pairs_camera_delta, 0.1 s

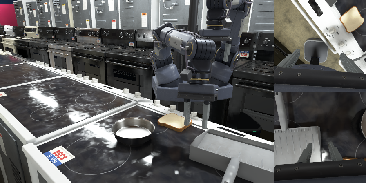R 180 97 640, -5 100 6, -83 -7 56, 44. L 312 -137 868, 1 94 33, -100 2 -4, 110. Camera 394, -1 -94 -33

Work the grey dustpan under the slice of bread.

R: position x=-1 y=+9 z=-6 rotation rx=-0.3 ry=-0.1 rz=+0.3 | L: position x=+0 y=+0 z=+0
